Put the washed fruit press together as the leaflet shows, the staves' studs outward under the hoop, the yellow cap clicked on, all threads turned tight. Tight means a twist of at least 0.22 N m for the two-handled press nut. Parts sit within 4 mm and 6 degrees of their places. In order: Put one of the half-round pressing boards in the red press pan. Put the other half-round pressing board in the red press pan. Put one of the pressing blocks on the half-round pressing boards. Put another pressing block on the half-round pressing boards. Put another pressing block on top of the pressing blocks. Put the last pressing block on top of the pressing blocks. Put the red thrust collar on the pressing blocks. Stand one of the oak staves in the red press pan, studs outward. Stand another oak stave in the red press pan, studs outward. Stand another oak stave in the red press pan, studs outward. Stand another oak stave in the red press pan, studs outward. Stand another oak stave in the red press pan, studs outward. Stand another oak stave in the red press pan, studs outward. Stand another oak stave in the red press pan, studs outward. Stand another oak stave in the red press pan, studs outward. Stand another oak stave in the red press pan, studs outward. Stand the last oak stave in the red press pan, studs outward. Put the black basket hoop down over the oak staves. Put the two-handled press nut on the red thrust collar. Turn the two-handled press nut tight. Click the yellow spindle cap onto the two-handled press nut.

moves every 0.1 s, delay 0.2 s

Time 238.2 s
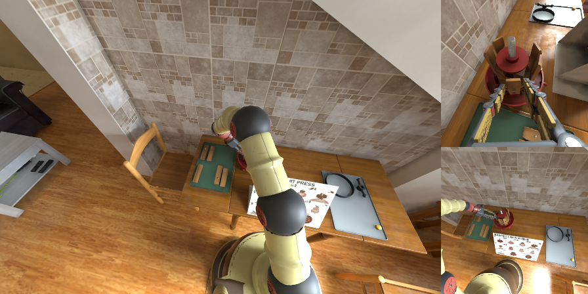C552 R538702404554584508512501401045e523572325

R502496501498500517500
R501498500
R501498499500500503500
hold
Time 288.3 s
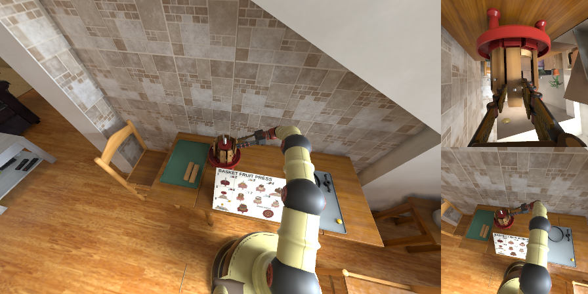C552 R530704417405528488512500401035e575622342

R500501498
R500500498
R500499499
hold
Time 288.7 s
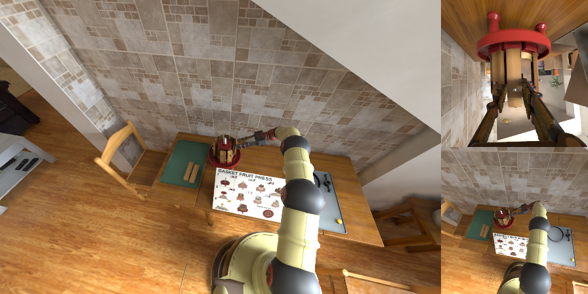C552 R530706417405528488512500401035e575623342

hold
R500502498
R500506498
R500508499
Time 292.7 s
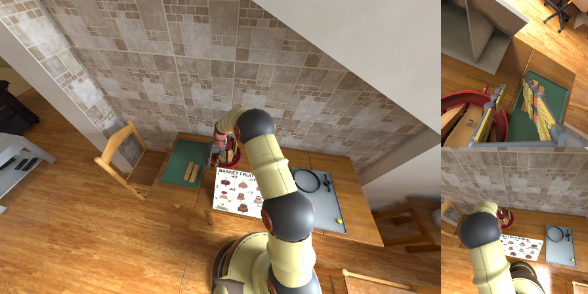C552 R482712376481593469406473478042e523576324

R449525505514515485500
R450527507518516489500
R454528507520516494500
R458528507521516499500
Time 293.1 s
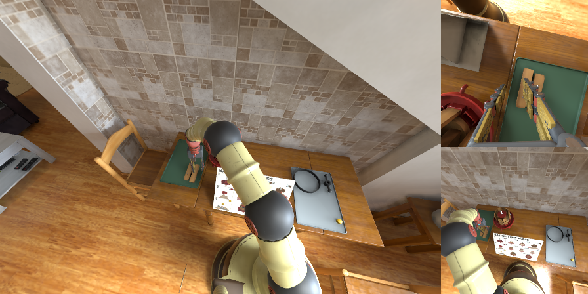C552 R459723378503599486400502496042e502583321

R469522505517512503500
R481513503511508504500
R493504501506504503500
R500500500
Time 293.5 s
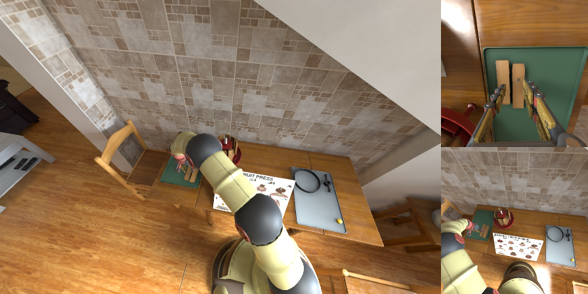C552 R443734381504599511401502517042e489591315

hold
hold
hold
hold
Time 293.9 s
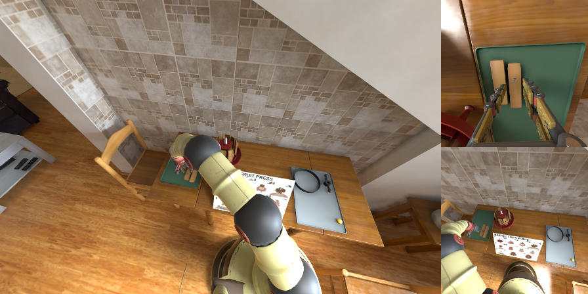C552 R441735382503599514402500519042e487591314

R502498499
R503498500
hold
R501498499
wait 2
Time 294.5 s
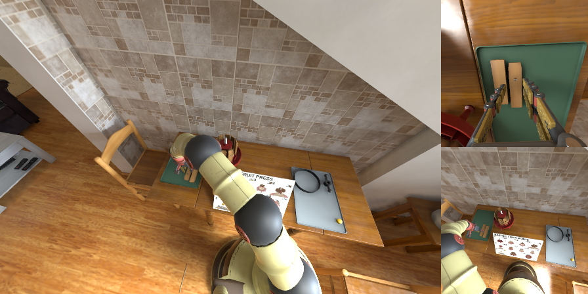C552 R442735382503599514402500519042e488591315

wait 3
R500500498497501500474
R500503497494500501500
R499506497492500502500
R499508496491500502500
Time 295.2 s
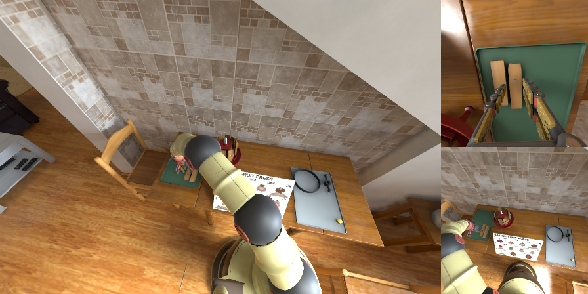C552 R441735382503599511402500520042e487592315

R499508497493500502500
R501509497
R501506498
R500503499
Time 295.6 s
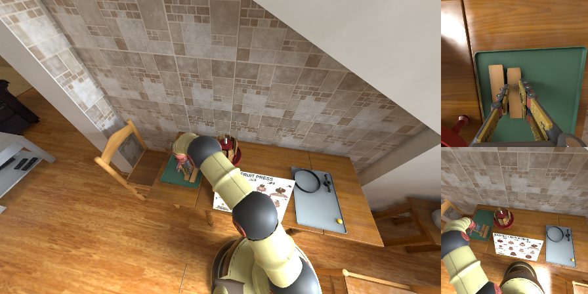C552 R441740381500600500402500519018e488597319

R499501499
R498500499
R495498500
R494497501
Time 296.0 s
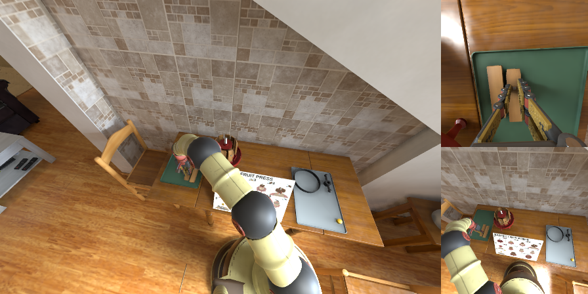C552 R440742381500600500402500519016e487600320

R495497501
R497497500
R499496499
R500494499
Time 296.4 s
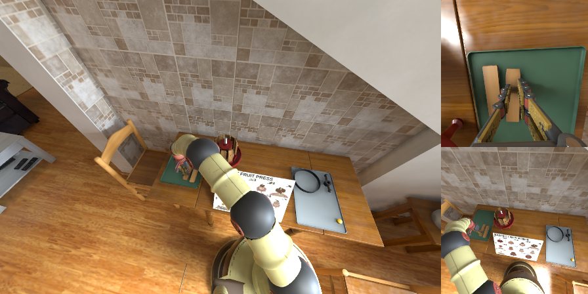C552 R438742381500600500402500519016e486601320

R500492499
R501491499
R501491499
R501493499
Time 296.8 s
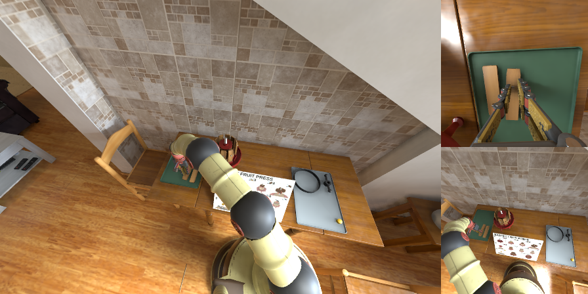C552 R437740381500600500402500519016e486600319

hold
hold
R501498499
hold
R501497499500500500526
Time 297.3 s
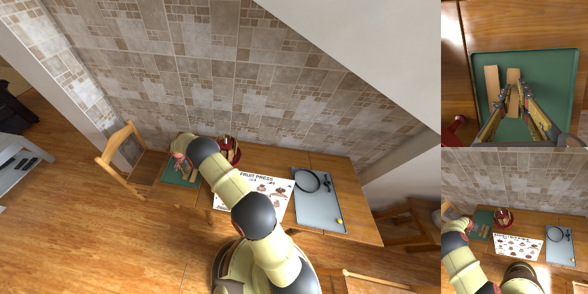C552 R437738381500600500402500519016e487598319

R502495499502502500500
R502492499504504500500
R503490499506506499500
R504490500508506498500
R504495500507504497500
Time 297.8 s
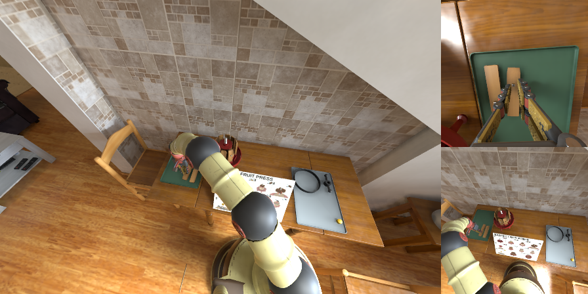C552 R438737381500600503403500522016e487596318

R503497500506502498500
hold
hold
hold
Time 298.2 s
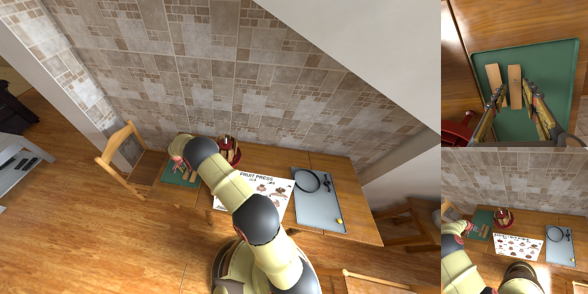C552 R439735382504599513404500529042e486593315

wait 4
R500500499
R500503500
R500507499500499500500
R500511499
